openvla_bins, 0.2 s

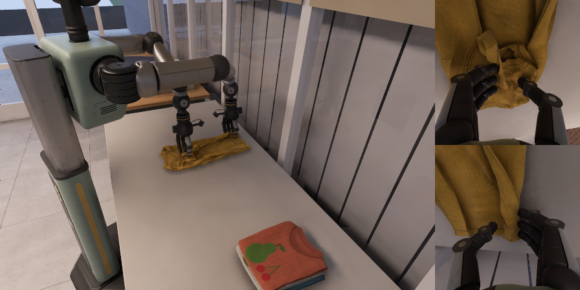R 76 -62 1405, 5 90 44, -39 -38 84, 36, tips 0 -28 145, 23 26 147, 0 26 147, -23 26 147. L -141 27 1247, 6 91 41, 41 35 -84, 36, tips 0 28 145, 23 -26 147, 0 -26 147, -23 -26 147. Base. Camera 754, 1 -83 -55

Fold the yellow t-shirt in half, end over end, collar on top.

130 129 125 128 128 128 73 128 128 128 128 128 128 128 128 128 128 128 128 131 130 126 128 128 128 73 128 128 128 128 128 128 128 128 128 128 128 128 128 128 128
